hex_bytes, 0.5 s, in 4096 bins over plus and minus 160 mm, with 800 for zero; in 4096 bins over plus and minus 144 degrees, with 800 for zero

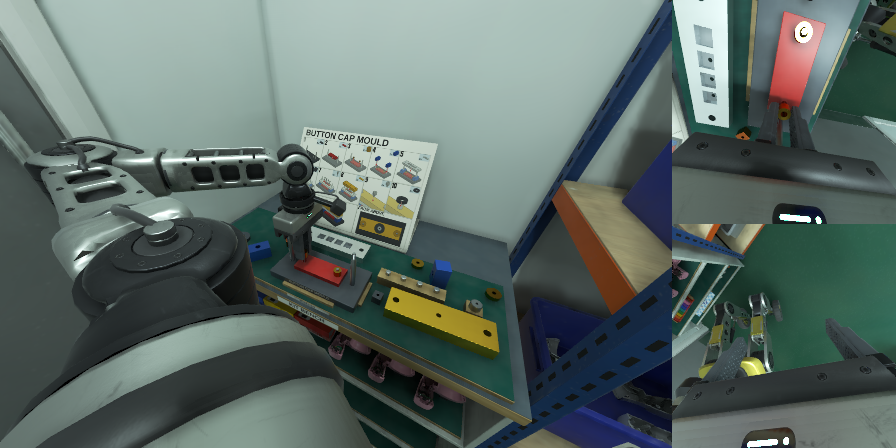R 294 198 -257, 0 100 0, 53 0 -85, 110. L -76 354 392, 0 100 0, -47 0 -88, 17. Base. Head 58 35. Camera 1251, 0 58 82, 100 0 0

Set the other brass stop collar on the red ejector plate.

8008008008008008000008057FE8D1800800800FEE800800800800800
